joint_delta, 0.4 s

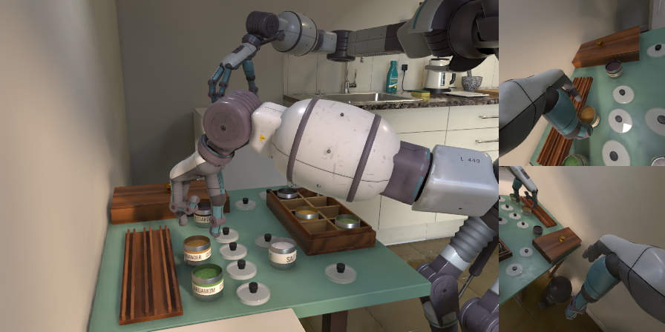R joints 83 81 -49 115 80 -62 14, 660 -417 1052, 1 0 -100, 94 34 1, 119, tips 21 -14 152, 30 130 154, 6 130 155. L joints 79 30 -46 81 65 -69 -17, 858 109 866, -1 0 -100, -64 77 0, 41, tips 22 -16 153, 21 -100 154, 9 -54 93. Torso joints 442. Base. Camera 940 857 1196, -23 -93 -28, -97 25 -1

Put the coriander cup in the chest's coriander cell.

R500500500499501501499500t500500500i500500500m500500500 L499495499486493511491501t500500500i500499501m500500500 B500500500
